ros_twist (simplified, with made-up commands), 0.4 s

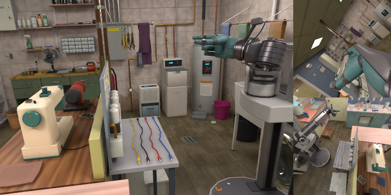R 549 463 557, 99 -12 9, -13 -99 8, 65, tips 15 -10 122, 15 103 119, 6 37 89, -9 33 82, -20 35 79. Base. Camera 727 1209 591, 0 -96 -30, -100 1 -4

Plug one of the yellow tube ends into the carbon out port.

twist: {linear: {x: 0.012, y: -0.008, z: -0.021}, angular: {x: -0.07, y: -0.02, z: 0.07}}
gripper: {position: 0.056}
thumb: {thumb_x: 0.000, thumb_y: 0.019, thumb_z: 0.000}
index: {index_x: -0.002, index_y: -0.017, index_z: 0.004}
middle: {middle_x: 0.001, middle_y: 0.000, middle_z: -0.003}
ring: {ring_x: 0.001, ring_y: 0.000, ring_z: -0.002}
little: {little_x: 0.002, little_y: -0.002, little_z: -0.008}
cmd_vel: {linear: {x: 0.000, y: 0.000}, angular: {z: 0.000}}
